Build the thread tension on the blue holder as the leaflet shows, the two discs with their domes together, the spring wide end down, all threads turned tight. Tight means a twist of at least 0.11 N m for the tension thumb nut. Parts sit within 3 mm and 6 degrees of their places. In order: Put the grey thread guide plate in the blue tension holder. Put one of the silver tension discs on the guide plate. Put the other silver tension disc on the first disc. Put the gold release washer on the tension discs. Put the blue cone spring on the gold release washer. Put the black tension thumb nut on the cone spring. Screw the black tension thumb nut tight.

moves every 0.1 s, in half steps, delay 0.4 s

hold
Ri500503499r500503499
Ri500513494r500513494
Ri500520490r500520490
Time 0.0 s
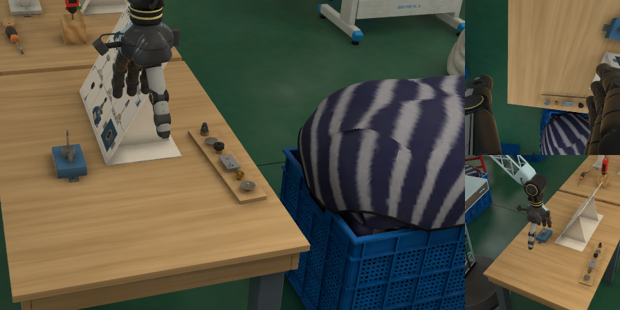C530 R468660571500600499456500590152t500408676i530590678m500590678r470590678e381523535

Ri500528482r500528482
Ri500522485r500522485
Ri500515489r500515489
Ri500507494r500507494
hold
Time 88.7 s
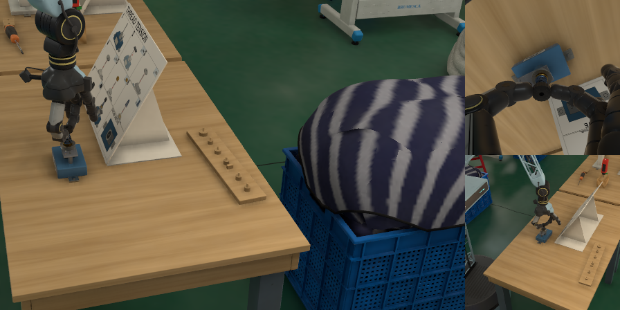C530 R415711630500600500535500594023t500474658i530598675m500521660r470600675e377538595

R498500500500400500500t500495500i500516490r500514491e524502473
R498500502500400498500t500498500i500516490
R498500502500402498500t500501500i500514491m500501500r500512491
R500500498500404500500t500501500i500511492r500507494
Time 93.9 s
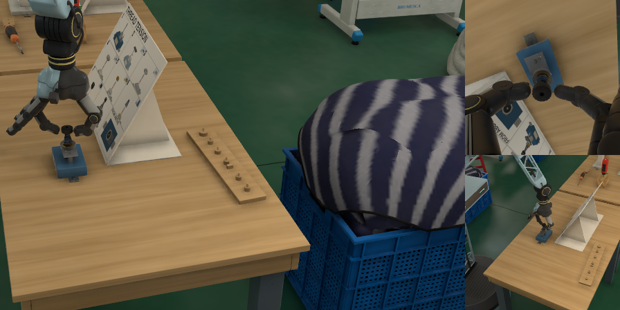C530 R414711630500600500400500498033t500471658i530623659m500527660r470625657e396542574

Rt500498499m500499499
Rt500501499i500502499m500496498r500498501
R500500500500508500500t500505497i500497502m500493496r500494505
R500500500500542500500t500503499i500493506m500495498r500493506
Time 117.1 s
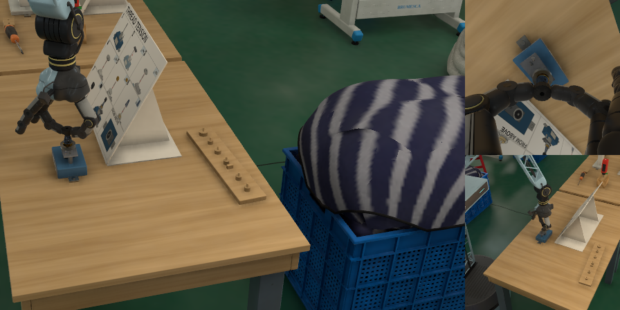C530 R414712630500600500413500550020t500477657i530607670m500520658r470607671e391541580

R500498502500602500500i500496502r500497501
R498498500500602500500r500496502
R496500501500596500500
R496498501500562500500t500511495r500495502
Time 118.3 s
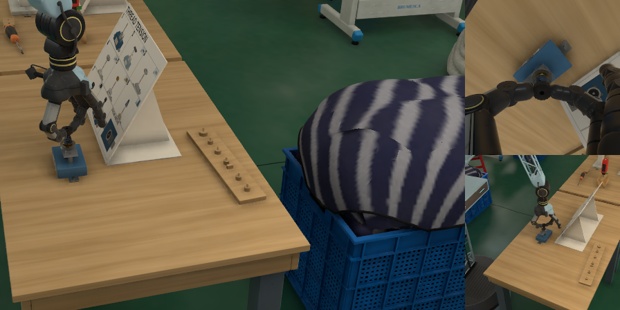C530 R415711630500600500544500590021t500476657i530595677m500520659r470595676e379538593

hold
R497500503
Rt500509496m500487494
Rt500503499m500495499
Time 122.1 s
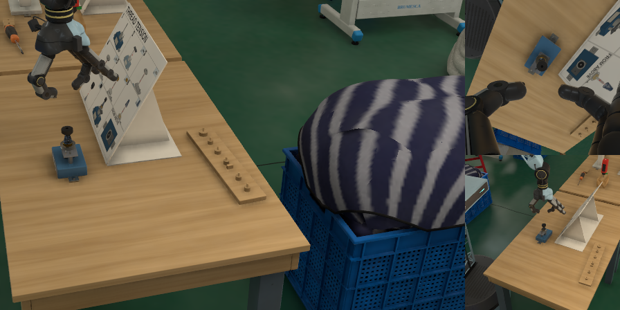C530 R415684630500600500564500577046t500465658i530622659m500533660r470623659e361523584

hold
hold
hold
hold
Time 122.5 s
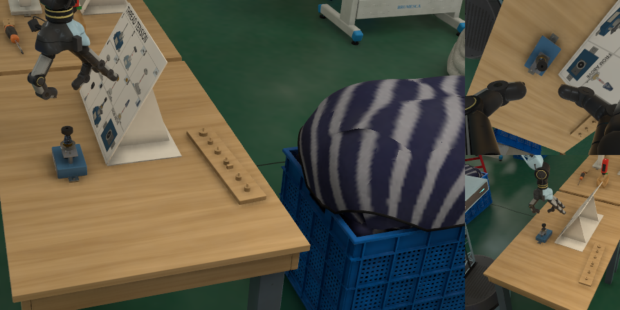C530 R415684630500600500564500577046t500465658i530624657m500533660r470623659e361523584

hold
hold
hold
hold
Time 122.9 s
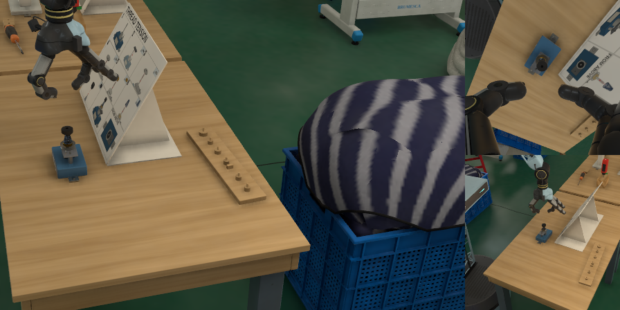C530 R415684630500600500564500577046t500465658i530624657m500533660r470623659e361523584

done
